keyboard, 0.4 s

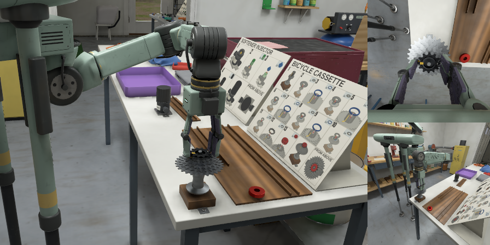R 58 378 786, 0 100 0, 95 0 33, 54. Base. Camera 1322, 2 37 93, 100 -5 0

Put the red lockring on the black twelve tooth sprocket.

> r3 q1 z11
